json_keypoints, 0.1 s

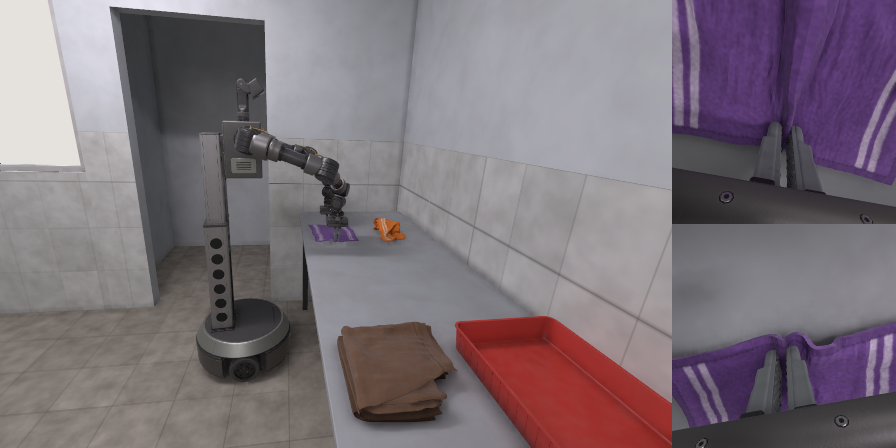R 532 -164 17, 1 0 -100, -100 3 -1, 7. L 540 89 18, 1 0 -100, -100 3 -1, 7. Base. Camera 91 -1797 638, 24 92 -30, 97 -24 4
{"right": {"points": [530.8, -164.4, 137.4, 545.3, -164.6, 17.5, 517.9, -163.8, 17.3]}, "left": {"points": [539.4, 88.7, 137.6, 526.6, 89.1, 17.5, 553.9, 88.2, 17.7]}, "base": [0.0, 0.0, 0.000]}

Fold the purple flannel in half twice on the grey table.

{"right": {"points": [530.6, -164.9, 154.2, 548.7, -165.1, 34.8, 521.0, -164.3, 33.8]}, "left": {"points": [538.9, 88.8, 155.6, 531.4, 89.5, 35.3, 553.8, 88.8, 36.0]}, "base": [0.1, 0.0, -0.001]}
